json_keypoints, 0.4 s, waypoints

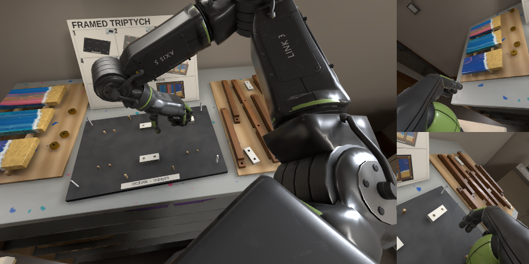R 405 -231 94, 1 0 -100, -23 -97 0, 65, tips 15 7 125, 24 87 126, 7 87 126, -10 41 66, -21 39 60. L 438 273 215, 1 0 -100, -100 0 -1, 96, tips 15 12 123, 21 -106 124, 4 -106 125, -13 -107 122, -28 -104 102. Base. Head -41 50. Camera 80 -50 493, 48 -43 -77, -66 -75 0
{"right": {"points": [403.7, -231.4, 213.7, 414.3, -189.7, 93.8, 395.0, -272.7, 93.5], "thumb": [15.1, 6.8, 124.6], "index": [24.0, 86.9, 125.6], "middle": [6.6, 87.0, 125.8], "ring": [-9.7, 40.6, 66.3], "little": [-21.4, 38.9, 59.8]}, "left": {"points": [436.9, 273.6, 334.9, 380.0, 273.4, 214.4, 496.0, 273.3, 215.4], "thumb": [15.1, 12.0, 123.1], "index": [21.1, -105.7, 124.2], "middle": [4.0, -106.2, 125.3], "ring": [-12.5, -106.9, 121.5], "little": [-28.1, -104.4, 102.2]}, "base": [0.0, 0.0, 0.000], "head": [-0.723, 0.872]}

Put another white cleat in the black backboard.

{"right": {"points": [416.7, -370.3, 212.9, 408.4, -328.0, 93.1, 425.6, -411.5, 92.8], "thumb": [15.4, 6.2, 124.7], "index": [24.1, 87.6, 125.5], "middle": [6.6, 86.8, 125.8], "ring": [-9.7, 40.8, 65.8], "little": [-21.2, 38.9, 60.0]}, "left": {"points": [437.0, 273.8, 334.9, 380.0, 273.7, 214.4, 496.0, 273.6, 215.4]}, "head": [-0.721, 0.872]}
